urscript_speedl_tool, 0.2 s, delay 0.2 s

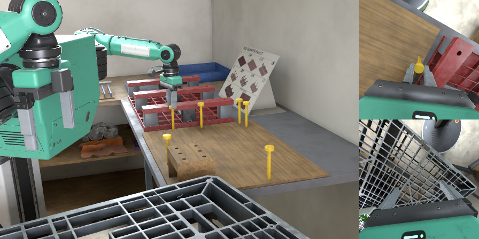R -242 239 733, 0 100 0, 29 0 96, 110. L -50 454 1680, 0 100 0, -47 0 88, 25. Base. Camera 576, -1 29 96, 100 4 0

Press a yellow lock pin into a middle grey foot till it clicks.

speedl(in_tool([0.000, 0.000, 0.000, 0.00, 0.00, 0.00]), a=5) # right
rq_move(0) # right
speedl(in_tool([0.000, 0.021, -0.200, 0.00, -0.01, -0.05]), a=5) # left
rq_move(255) # left
set_base([0.000, 0.000, 0.00])
